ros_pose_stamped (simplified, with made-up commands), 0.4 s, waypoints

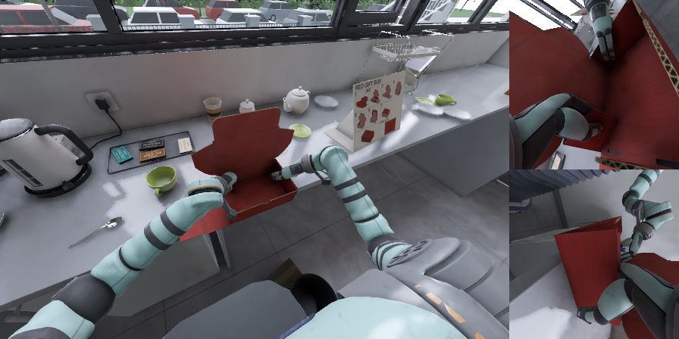R 460 -325 883, 61 2 -79, 1 100 4, 32, tips 12 16 105, 17 61 106, 4 61 105. L 475 -122 890, 32 0 -95, -61 77 -21, 0, tips 14 -41 103, 18 -51 104, 5 -51 104. Base. Head -25 42. Camera 126 -36 1380, 59 -31 -74, -42 -91 5
right_pose: {position: {x: 0.4604, y: -0.3248, z: 0.8829}, orientation: {x: 0.013, y: 0.947, z: 0.017, w: 0.320}}
right_gripper: {position: 0.0325}
right_thumb: {thumb_x: 0.0124, thumb_y: 0.0164, thumb_z: 0.1048}
right_index: {index_x: 0.0172, index_y: 0.0614, index_z: 0.1058}
right_middle: {middle_x: 0.0037, middle_y: 0.0614, middle_z: 0.1054}
left_pose: {position: {x: 0.4749, y: -0.1223, z: 0.8897}, orientation: {x: -0.337, y: 0.927, z: -0.057, w: 0.154}}
left_gripper: {position: 0.0000}
left_thumb: {thumb_x: 0.0139, thumb_y: -0.0405, thumb_z: 0.1026}
left_index: {index_x: 0.0182, index_y: -0.0507, index_z: 0.1041}
left_middle: {middle_x: 0.0047, middle_y: -0.0515, middle_z: 0.1039}
base: {forward: 0.0000, left: 0.0000, turn_left: 0.000}
head: {pan: -0.437, tilt: 0.733}

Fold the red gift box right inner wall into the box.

right_pose: {position: {x: 0.4602, y: -0.3264, z: 0.8840}, orientation: {x: 0.013, y: 0.946, z: 0.017, w: 0.324}}
right_gripper: {position: 0.0313}
right_thumb: {thumb_x: 0.0127, thumb_y: 0.0165, thumb_z: 0.1048}
right_index: {index_x: 0.0173, index_y: 0.0613, index_z: 0.1058}
right_middle: {middle_x: 0.0033, middle_y: 0.0618, middle_z: 0.1054}
left_pose: {position: {x: 0.4734, y: -0.1201, z: 0.8900}, orientation: {x: -0.303, y: 0.938, z: -0.062, w: 0.157}}
left_thumb: {thumb_x: 0.0149, thumb_y: -0.0405, thumb_z: 0.1026}
left_index: {index_x: 0.0182, index_y: -0.0496, index_z: 0.1041}
left_middle: {middle_x: 0.0047, middle_y: -0.0505, middle_z: 0.1039}
